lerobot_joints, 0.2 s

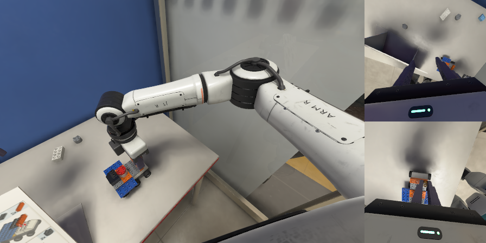R joints 87 1 -99 83 -91 80 -37, 413 67 92, -1 0 -100, -86 -50 0, 15. L joints 114 71 -88 116 -71 108 -72, 359 330 308, 0 0 -100, 87 -50 0, 70. Torso joints 393. Base. Head -15 47. Camera 146 -21 562, 66 -18 -73, -26 -97 0
{"right_j1.pos": 87.3, "right_j2.pos": 0.5, "right_j3.pos": -99.3, "right_j4.pos": 83.1, "right_j5.pos": -91.2, "right_j6.pos": 80.4, "right_j7.pos": -37.3, "right_grip.pos": 11, "left_j1.pos": 114.0, "left_j2.pos": 71.4, "left_j3.pos": -88.2, "left_j4.pos": 116.4, "left_j5.pos": -71.4, "left_j6.pos": 108.2, "left_j7.pos": -71.7, "left_grip.pos": 55, "t1.pos": 393.3, "forward.pos": 0.0, "left.pos": 0.0, "turn_left.pos": 0.0, "pan.pos": -15.0, "tilt.pos": 47.0}

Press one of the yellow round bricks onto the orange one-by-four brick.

{"right_j1.pos": 87.5, "right_j2.pos": 0.7, "right_j3.pos": -99.2, "right_j4.pos": 83.7, "right_j5.pos": -91.2, "right_j6.pos": 80.5, "right_j7.pos": -36.9, "right_grip.pos": 0, "left_j1.pos": 114.1, "left_j2.pos": 71.3, "left_j3.pos": -88.2, "left_j4.pos": 116.4, "left_j5.pos": -71.3, "left_j6.pos": 108.3, "left_j7.pos": -71.6, "left_grip.pos": 55, "t1.pos": 393.0, "forward.pos": 0.0, "left.pos": 0.0, "turn_left.pos": 0.0, "pan.pos": -14.9, "tilt.pos": 47.0}
